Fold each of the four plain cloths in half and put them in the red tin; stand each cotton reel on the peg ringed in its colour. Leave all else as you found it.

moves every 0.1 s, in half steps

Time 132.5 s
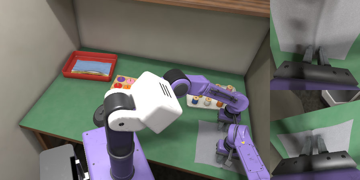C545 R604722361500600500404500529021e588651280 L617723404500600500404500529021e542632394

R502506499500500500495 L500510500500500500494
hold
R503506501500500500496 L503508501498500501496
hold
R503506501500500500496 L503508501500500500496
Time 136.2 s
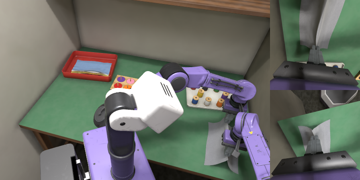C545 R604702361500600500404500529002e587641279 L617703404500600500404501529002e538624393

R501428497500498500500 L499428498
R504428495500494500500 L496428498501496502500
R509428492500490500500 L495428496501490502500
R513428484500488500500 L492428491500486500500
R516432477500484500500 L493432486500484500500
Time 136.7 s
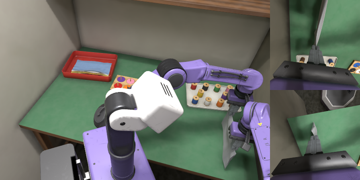C545 R606686359500600500403500523002e584634278 L616687403500600500403500524002e535618391

R517442472500486500500 L493442478500484500500
R517454467500486500500 L496454472501486502500
R517468467500490500500 L499468472501488502500
R515478471500490500500 L501478473498492501500
R510486479 L501486480498494501500
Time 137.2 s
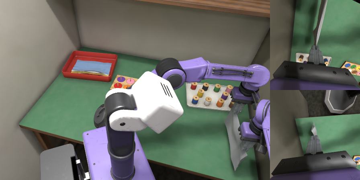C545 R609678352500600501401500514002e584629273 L616678397500600500401500514002e533615388

R506492487498496501500 L500492488
R503496493 L498496494500498500500
hold
hold
hold
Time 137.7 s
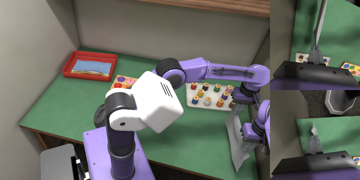C545 R610677351500600500401500513002e584628272 L616677396500600500401500513002e533614387

hold
hold
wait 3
B500500505
B499500512
B498500522
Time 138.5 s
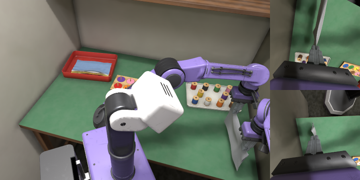C545 R609677353499600500401499511002e584628273 L614677399499600500401499511002e532614387

B497500530
R497498502 L498498504 B497500539
B497500546
B496500553
R499500503 B495500559
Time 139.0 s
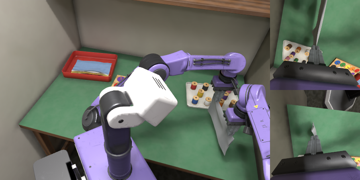C545 R599677372499600500400499496002e586628287 L597677417499600500400499496002e519614393

L498500501 B495500565
B495500571
L497500502 B494500576
R498500501500498500500 L498500501500498500500 B494499581
B493499584
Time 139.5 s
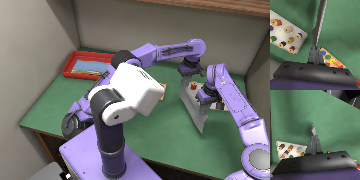C545 R576677399500600500405499470002e586628313 L562677442500600500405500470002e494614398

L497498499 B493499587
B493499588
B493499589
L500500500 B493499589
B493499589
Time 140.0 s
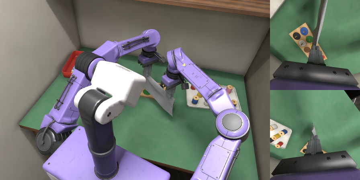C545 R540677421500600500419500441002e577628342 L514677458500600500419500442002e463614395

B494499588
B494499585
B494499582
B494499578
B494499574
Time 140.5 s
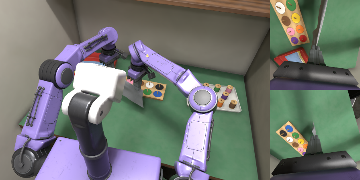C545 R503677432500600500439500421002e560628367 L467677460500600499439500421002e436614384

B494499568
R502500499 L502500499 B495500563
B496500556
L503500501 B497500550
R503500501 L503500501 B497500542
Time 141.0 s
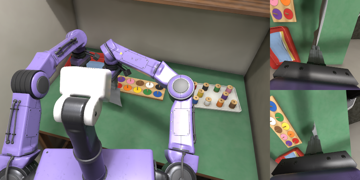C545 R475677432500600500457500410002e544628381 L434677452500600500457500410002e418614372

B497500535
B498500526
R504500499 L503498501 B499500518
R506500501501502502500 L504500502500502500500 B500500509
L504500502 B503500503
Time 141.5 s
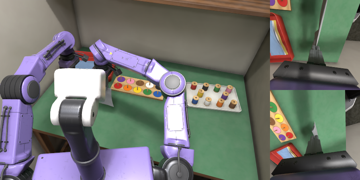C545 R466677431500600500463500407002e537628386 L424677448500600500463500407002e413614366

B513500500
B526500499
B539500500
R498506508 B550500501
B559500501
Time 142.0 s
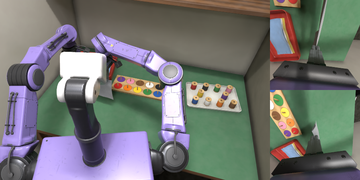C545 R465677448499600500462500407002e536628400 L423677466500600500462500407002e412614380

B565500500
B568500500
B568500500
B566500499
B561500499
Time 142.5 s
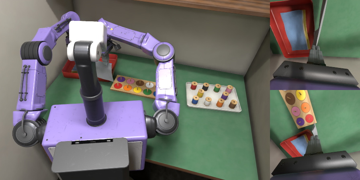C545 R462677482499600500462500407002e533628434 L420677500500600499462500408002e409614414

B553500499
B543500500
B531500500
B517500500
hold
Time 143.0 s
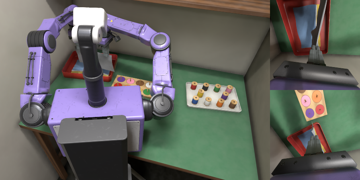C545 R461678500499600500462499407002e532628453 L419678517500600499462499407002e407615433

hold
hold
hold
hold
hold
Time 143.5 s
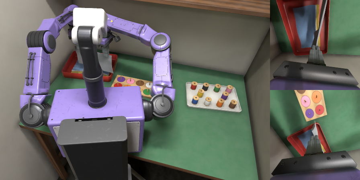C545 R461677499499600500462500408002e532628453 L419677516500600499462500408002e407614433

hold
hold
hold
hold
hold
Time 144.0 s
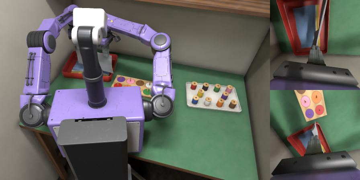C545 R461677499499600500462500408002e532628453 L419677516500600500462500408002e407614433

hold
hold
hold
hold
hold
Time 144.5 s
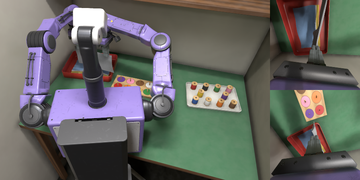C545 R461677499499600500462500408002e532628453 L419677516500600500462500408002e407614433

hold
hold
hold
hold
hold
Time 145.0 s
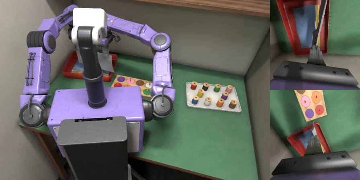C545 R461677499499600500462500408002e532628453 L419677516500600500462500408002e407614433

hold
hold
hold
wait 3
R501500504502500499500 L499500503503500501500
R500500512503498498500 L498498508504498499500
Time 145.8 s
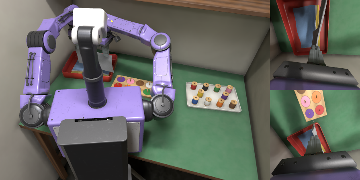C545 R461677499499600500462500408002e532628453 L419677516500600500462500408002e407614433

R500498522505496497500 L497496517507496500500
R499498532509494496500 L494496523511494498500
R497498543514492496500 L493496533514492496500
R496498553518492495500 L491496542517492493500
R496498563521490496500 L491496549520490494500
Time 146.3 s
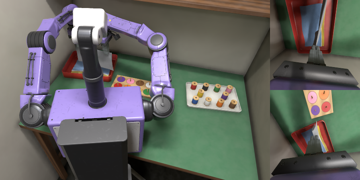C545 R461677506502600508466508406002e528628453 L418676522502600508466508406002e406615434

R495498573524488494500 L488496555523488495500
R495500580524486494500 L488498558524486494500
R494502583526486492500 L487500561526486492500
R493504581526486492500 L486502559526486492500
R493506581528486491500 L488506558527488494500
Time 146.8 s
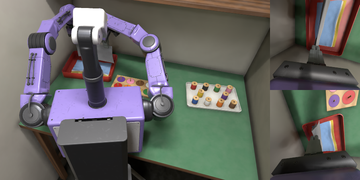C545 R459677523505597526476526406002e519631454 L415676534505597526476526406002e405619436

R494510578527488494500 L488510558527488494500
R493514576527488494500 L490516557527486494500
R492522572526488495500 L489526553524488494500
R493530567522488493500 L490532547522490493500
R494538549514492496500 L491538537514494496500
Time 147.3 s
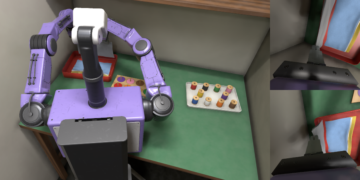C545 R458681539506590543486544411002e512637455 L412681546507590544486544411002e405622439

R495540532 L493540526
R497538517 L497536514503498501500
R497530507 L499530506
R498522501 L500522500
R499514498 L499514498
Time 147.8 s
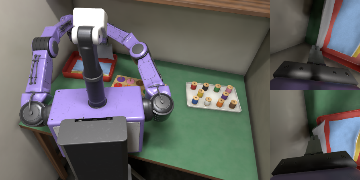C545 R457688544506588546488547412002e509643456 L411688550506588547488547413002e405626441

R500510493 L498510494
R500510488 L498510489
R499514479 L497514481
R497518473 L497516473
R496520469 L496520469
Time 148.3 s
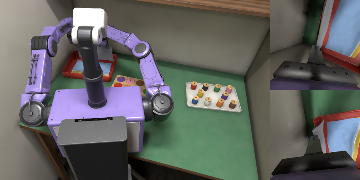C545 R456691541506588546488547412002e513642456 L411691547506588547488547413002e404623440

R496522469 L495522467
R496524469496500501500 L495524467496500501500
R496526469494500502500 L495526467493500500500
R495526467491500501500 L496526469489500502500
R495526467489500502500 L495528470489500502500
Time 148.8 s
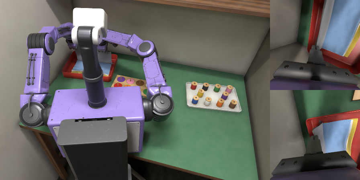C545 R455697534506590544488545411002e517641457 L410697540506590544488544411002e404619437

R495526467489500502500 L496526469489500502500
R495528467489500502500 L495526467491500501500
R496528469491500501500 L495526467491500501500
R496528469490500499500 L494528468489500502500
R496526469491500501500 L495528470489500502500
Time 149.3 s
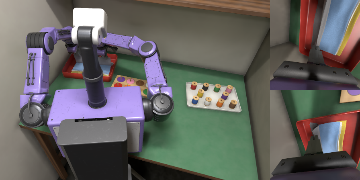C545 R454703527505593537488538408002e519642458 L409702533505593537487538408002e404618436

R496528469489500502500 L496528469489500502500
R496528469489500502500 L496528469491500501500
R496528469488500500500 L496528469491500501500
R495528470490500499500 L495528470491500501500
R495528470491500501500 L495528470489500502500
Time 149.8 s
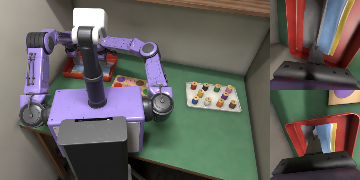C545 R453709520504595530487530406002e521644458 L408709526504595531487531406002e404617435

R495528470491500501500 L495528470489500502500
R497528471489500502500 L497528471489500502500
R499526472489500502500 L497524473491500501500
R497522478491500501500 L496522476491500501500
R497518481494500502500 L497518481493500500500
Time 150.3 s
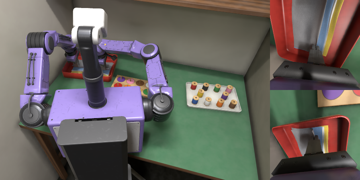C545 R453715514503597523487523404002e522647459 L408715520503597524487524404002e404617436

R496514483496500501500 L497514485
R500510488 L498510489496500501500
R500506493497500499500 L498506494
hold
hold
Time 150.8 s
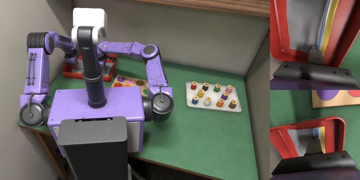C545 R452717512503598521487521403002e522648459 L407717518503598520486521403002e404618436

hold
R500498500500500500510 L500500500500500500510
R500498500500500500508 L502500499500500500508
hold
R500500500
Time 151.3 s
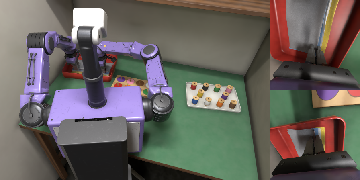C545 R452717512503598520487521403010e522647459 L407717518503598520486521403010e404618436

R500500500500500500510 L500500500500500500510
hold
hold
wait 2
R499498498 L501498497
R499498496 L499496496
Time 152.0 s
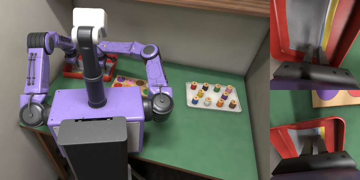C545 R452717512503598520487521403020e522648459 L407717518503598520486521403020e404618436

R499494491 L499492491e491490494
R499488491 L498488489
R498480489 L498482489
R499476491 L499476491
R500472493 L500474493
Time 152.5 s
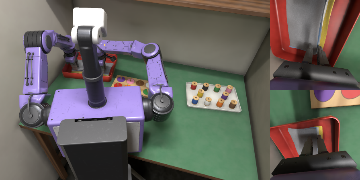C545 R452714510503598520487521403020e523645459 L407714516503598520486521403020e403615434

R504466495 L499470496
R512454490 L499460491
R524444482500500500503 L497448485500500500503
R538442470498500501500 L495442474497498499500
R549448461494498502507 L496444464494498502507
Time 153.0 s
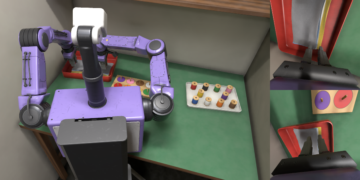C545 R457703506502598520487520403030e528639458 L406704512503598520487520403030e403609429

R554458455489498502500 L494454454489498502500
R558466453487498502507 L492460448487498502507
R559474452486498500500 L489468443485498503500
R560480449484498501507 L488472438485496503507
R561484448484498501500 L489478436487496502500
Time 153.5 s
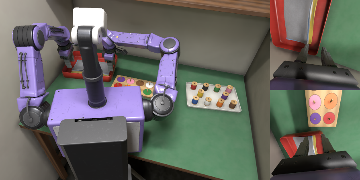C545 R469696495501599511488511401044e543634455 L404696500501599511489511401044e403602421

R563488447484498501504 L489484436487496502504
R558490453487498502500 L489488440487498502500
R551492457488498500500 L491492446487498502500
R540496467490500499500 L493494457
R532498472492500498500 L494496466493498500500
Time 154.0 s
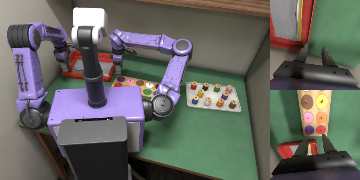C545 R481694486500600502489502401048e556634450 L403693488500600503491503400048e403598414

R521498481494500499500 L496498476
R514498488 L497498485496500501500
R508500495 L497500492
R503500498498500501500
hold
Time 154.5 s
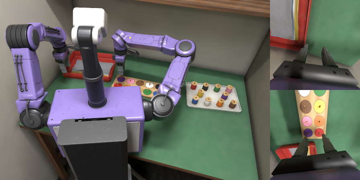C545 R483694484500600500490500401048e559634448 L402693486500600501491501400048e403597412

hold
R500500500
B500500499
B500500490
B500500473
R503500501 L503500501 B500500454
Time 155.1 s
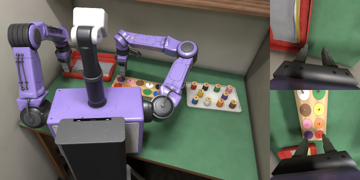C545 R488694483500600500485500401048e562634446 L407693489500600501486501401048e404597414

L507498500 B500500440
R506500498 B500500434
B500500435
L500500500 B500500444
B500500460
